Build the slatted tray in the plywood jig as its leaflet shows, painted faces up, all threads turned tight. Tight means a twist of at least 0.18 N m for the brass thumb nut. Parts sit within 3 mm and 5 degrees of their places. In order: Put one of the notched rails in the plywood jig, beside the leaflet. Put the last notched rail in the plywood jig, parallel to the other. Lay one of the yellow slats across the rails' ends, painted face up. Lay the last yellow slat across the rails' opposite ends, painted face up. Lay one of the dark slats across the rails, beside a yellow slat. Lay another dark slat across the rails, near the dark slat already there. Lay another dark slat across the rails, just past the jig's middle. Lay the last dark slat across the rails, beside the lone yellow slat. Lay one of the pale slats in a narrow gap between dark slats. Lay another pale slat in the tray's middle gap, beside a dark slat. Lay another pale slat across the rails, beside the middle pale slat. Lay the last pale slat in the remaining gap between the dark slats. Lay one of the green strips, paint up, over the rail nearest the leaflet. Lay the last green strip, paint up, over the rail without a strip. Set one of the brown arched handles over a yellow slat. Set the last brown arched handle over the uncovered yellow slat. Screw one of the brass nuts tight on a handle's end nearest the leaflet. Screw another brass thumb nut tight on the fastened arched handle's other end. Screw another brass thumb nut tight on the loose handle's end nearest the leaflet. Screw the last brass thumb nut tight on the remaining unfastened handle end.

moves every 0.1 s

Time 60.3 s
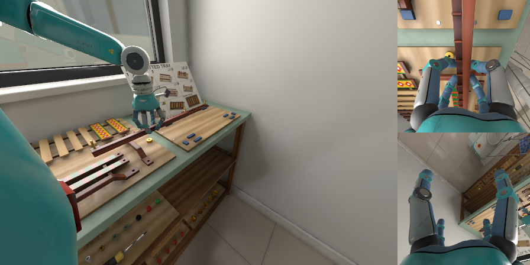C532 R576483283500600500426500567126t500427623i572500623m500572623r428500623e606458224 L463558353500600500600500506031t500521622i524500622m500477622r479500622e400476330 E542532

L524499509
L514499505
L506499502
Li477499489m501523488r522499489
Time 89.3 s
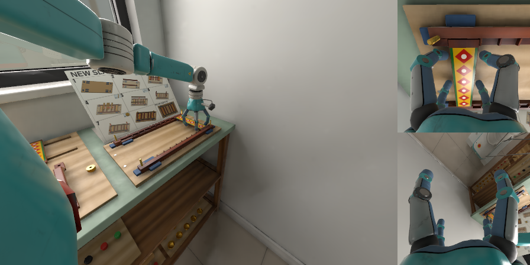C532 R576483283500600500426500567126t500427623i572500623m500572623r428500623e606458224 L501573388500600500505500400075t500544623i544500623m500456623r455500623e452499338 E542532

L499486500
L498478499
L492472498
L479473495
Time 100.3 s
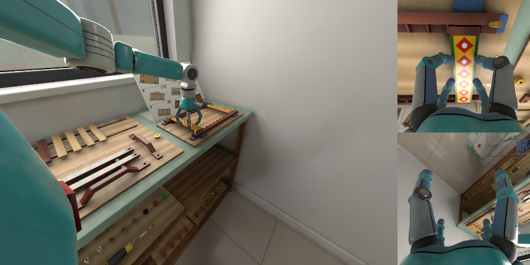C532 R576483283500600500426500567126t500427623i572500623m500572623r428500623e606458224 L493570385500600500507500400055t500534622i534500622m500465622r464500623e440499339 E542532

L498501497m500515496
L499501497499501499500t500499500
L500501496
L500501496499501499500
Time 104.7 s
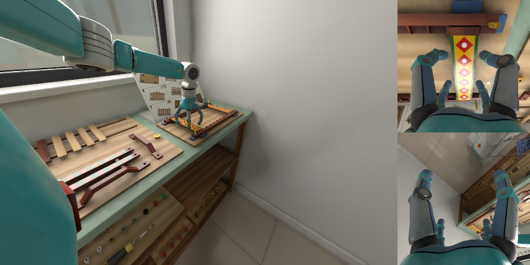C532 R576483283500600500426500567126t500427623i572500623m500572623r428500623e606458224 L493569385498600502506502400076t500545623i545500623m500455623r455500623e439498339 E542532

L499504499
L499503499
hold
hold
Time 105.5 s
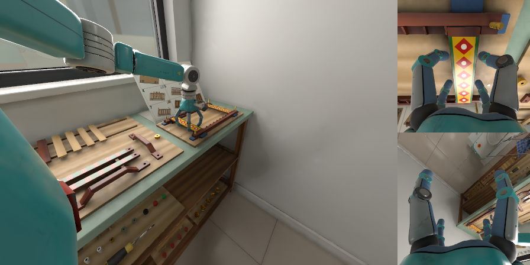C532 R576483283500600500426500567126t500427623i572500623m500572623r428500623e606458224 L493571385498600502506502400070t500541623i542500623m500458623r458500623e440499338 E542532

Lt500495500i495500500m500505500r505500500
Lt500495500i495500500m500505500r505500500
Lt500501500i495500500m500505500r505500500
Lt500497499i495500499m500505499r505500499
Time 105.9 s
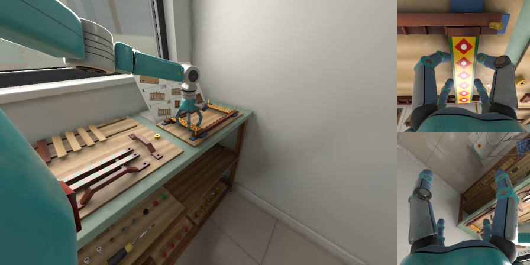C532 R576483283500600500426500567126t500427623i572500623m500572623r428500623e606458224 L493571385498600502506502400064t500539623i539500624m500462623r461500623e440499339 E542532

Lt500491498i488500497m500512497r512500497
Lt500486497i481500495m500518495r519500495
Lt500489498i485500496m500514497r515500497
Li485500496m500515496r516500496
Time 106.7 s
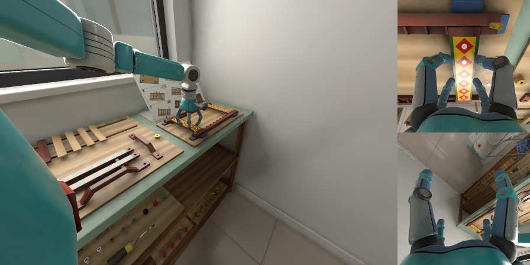C532 R576483283500600500426500567126t500427623i572500623m500572623r428500623e606458224 L493570384498600502506502400055t500534622i534500623m500466623r464500623e439498339 E542532

L499491500499500498500
L499492500498500498500
hold
hold
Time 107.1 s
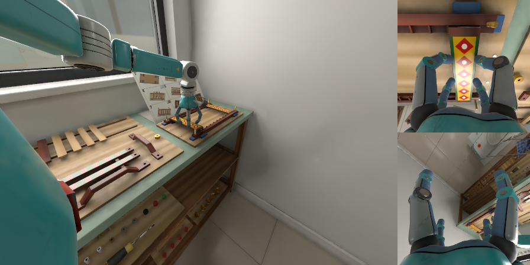C532 R576483283500600500426500567126t500427623i572500623m500572623r428500623e606458224 L493568385500600500506500400055t500534622i534500623m500466623r464500623e439497339 E542532

L500498499
hold
L500499499501500501500
L500500499502499502500
L500501499503499502500
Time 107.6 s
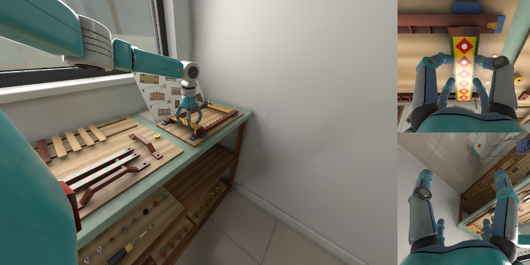C532 R576483283500600500426500567126t500427623i572500623m500572623r428500623e606458224 L493568384498600501506502400055t500534622i534500623m500466623r464500623e439498339 E542532

L499502500
L499503500
L500502500500500501500
L501501500
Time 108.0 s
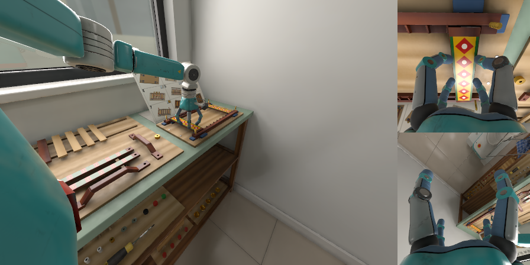C532 R576483283500600500426500567126t500427623i572500623m500572623r428500623e606458224 L493570385497600503507503400055t500534622i534500623m500466623r464500623e440498339 E542532

L499500498500500500500
L498500497
L500500497499500499500
L502499498
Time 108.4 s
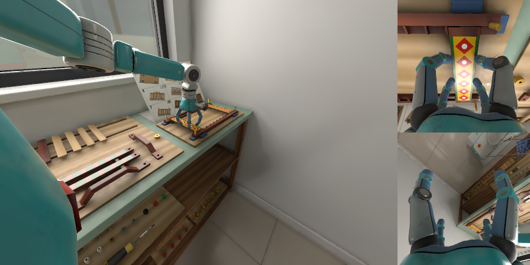C532 R576483283500600500426500567126t500427623i572500623m500572623r428500623e606458224 L493570384497600503506503400055t500534622i534500623m500466623r464500623e439498339 E542532

L502499500499500499500
hold
L500498499500500499500
L499499498
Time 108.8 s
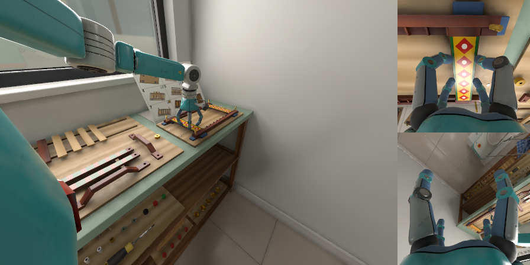C532 R576483283500600500426500567126t500427623i572500623m500572623r428500623e606458224 L493571384498600502506502400055t500534622i534500623m500466623r464500623e440498339 E542532

L499500499
L499500500
hold
hold
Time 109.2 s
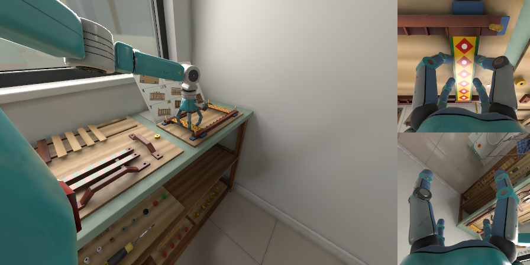C532 R576483283500600500426500567126t500427623i572500623m500572623r428500623e606458224 L493571384498600502506502400055t500534622i534500623m500466623r464500623e440499339 E542532

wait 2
Lt500492498m500515496r516500496
Lt500497499i493500498m500507498r509500498
Lt500504500i503500500m500498500r499500500
Lt500508500i508500500m500493500r494500500
Lt500509501i509500501m500492500r493500500
Lt500507501
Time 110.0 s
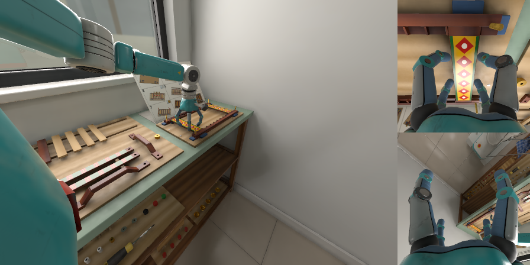C532 R576483283500600500426500567126t500427623i572500623m500572623r428500623e606458224 L493571384498600502506502400068t500542623i541500623m500460623r459500623e440499339 E542532

L500499499t500502500i503500500m500497500r498500500
hold
L500497499t500499500i499500500
L499492499499500499500
L497485500498500498500
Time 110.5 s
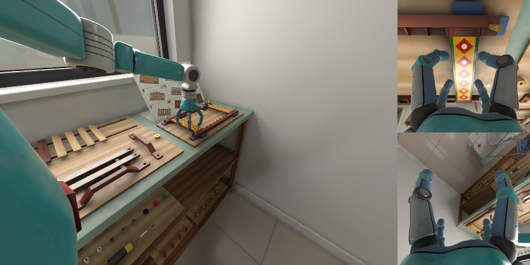C532 R576483283500600500426500567126t500427623i572500623m500572623r428500623e606458224 L493570384499600501506501400071t500542623i542500623m500458623r458500623e439498339 E542532

L493477501499499498500
L484473502500498499500
L469477504500496500500
L459486506500495500500
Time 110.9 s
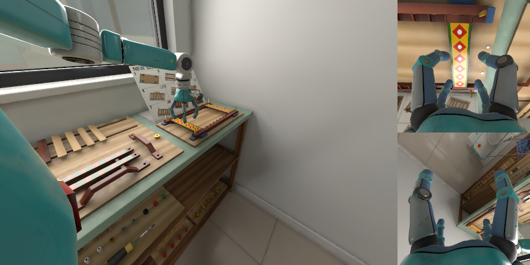C532 R576483283500600500426500567126t500427623i572500623m500572623r428500623e606458224 L488562385500600501508501400070t500542623i542500623m500458623r458500623e431493339 E542532

L459493505500496500500
L467497504500497500500
L478498502500497500500
L488498501
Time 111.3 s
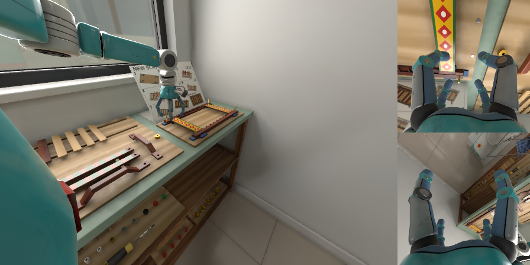C532 R576483283500600500426500567126t500427623i572500623m500572623r428500623e606458224 L473559388500600501514501401070t500542623i542500623m500458623r458500623e421490338 E542532

L495499500
L498499500
hold
hold
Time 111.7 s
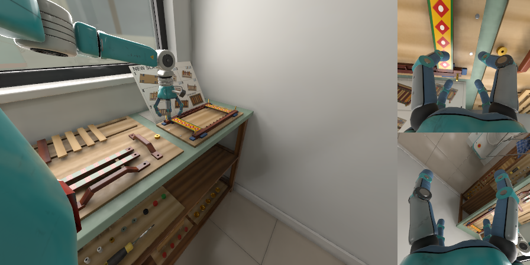C532 R576483283500600500426500567126t500427623i572500623m500572623r428500623e606458224 L471559388500600501515501401070t500542623i542500623m500458623r458500623e420490338 E542532

B498500500
B492500500
B482500500
B472500500
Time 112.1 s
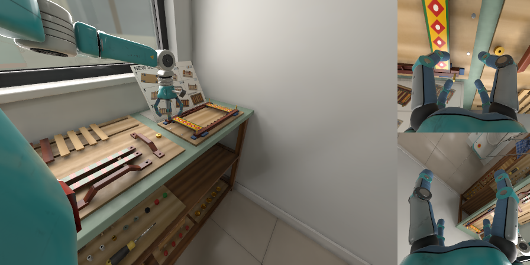C532 R576484283500600500426500567126t500427623i572500623m500572623r428500623e605458223 L471560388500600500515500401070t500542623i542500623m500458623r458500623e420489337 E542532

B462500500
B452500500
B445500500
B439500500
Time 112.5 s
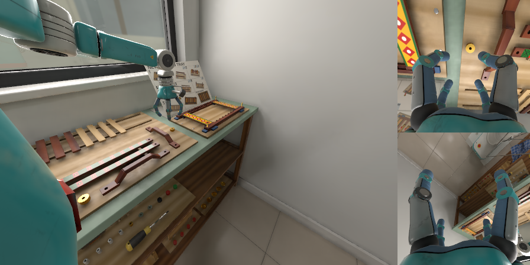C532 R576483283500600500426500567126t500427623i572500623m500572623r428500623e606458224 L471560388500600501515501401070t500542623i542500623m500458623r458500623e420489337 E542532

B434500500
B432500500
B432500500
B433500500
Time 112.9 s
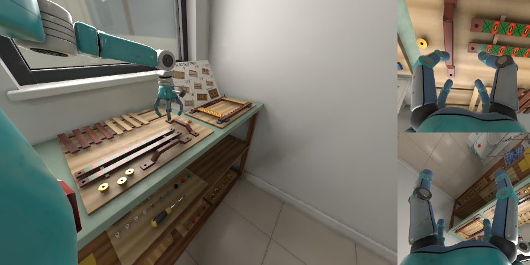C532 R576483283500600500426500567126t500427623i572500623m500572623r428500623e606458224 L471559388500600501515501401070t500542623i542500623m500458623r458500623e420490338 E542532

B437500500
B442500500
B449500500
B457500500
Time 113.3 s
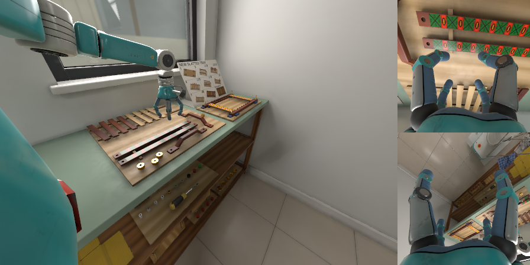C532 R576483283501600500426500567126t500427623i572500623m500572623r428500623e606458224 L471559388500600501515501401070t500542623i542500623m500458623r458500623e421490338 E542532

B467500500
B477500500
B488500500
hold
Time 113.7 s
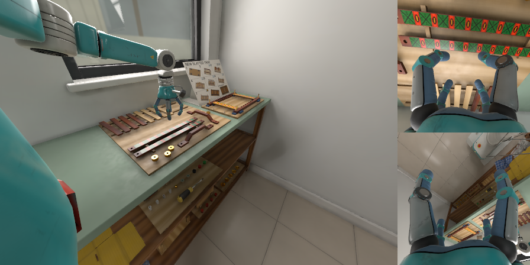C532 R576483283501600500426500567126t500427623i572500623m500572623r428500623e606458224 L471559388500600501515501401070t500542623i542500623m500458623r458500623e421490338 E542532

hold
hold
hold
hold
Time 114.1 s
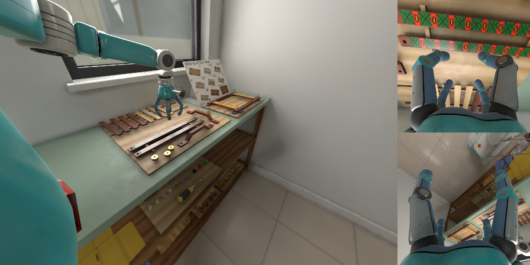C532 R576483283500600500426500567126t500427623i572500623m500572623r428500623e606458224 L471559388500600501515501401070t500542623i542500623m500458623r458500623e420490338 E542532

hold
L494499499t500498500i498500500m500501500r502500500
L486498498t500490500i490500500m500510500r510500500
L472498496t500488500i488500500m500512500r512500500
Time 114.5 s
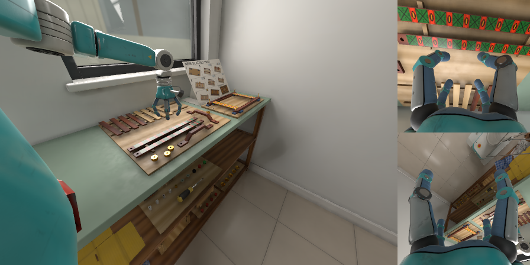C532 R576483283500600500426500567126t500427623i572500623m500572623r428500623e606458224 L468559387500600501515501401066t500539623i539500623m500460623r461500623e418489337 E542532

L460499494499500500500t500488500i488500500m500512500r512500500
L447499492t500498499i496500499m500503499r503500499
L437498491t500493498i490500497m500509498r509500498
L431498490t500499500i498500500m500501500r501500500
